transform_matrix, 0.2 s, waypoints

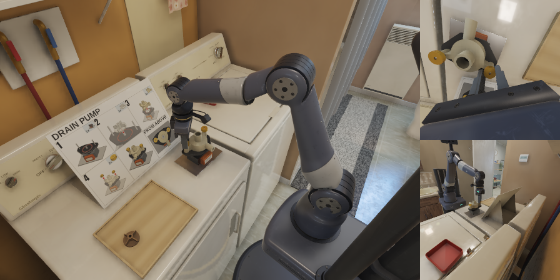R 552 121 119, 1 0 -100, -61 80 -1, 25. Camera 42 553 757, 49 -54 -69, -75 -67 0
matrix: -0.795 -0.606 0.006 0.552 -0.606 0.795 -0.003 0.121 -0.003 -0.006 -1.000 0.119; gripper: 0.025

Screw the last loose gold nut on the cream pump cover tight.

matrix: -0.972 -0.235 0.007 0.552 -0.235 0.972 -0.003 0.121 -0.006 -0.005 -1.000 0.119; gripper: 0.000
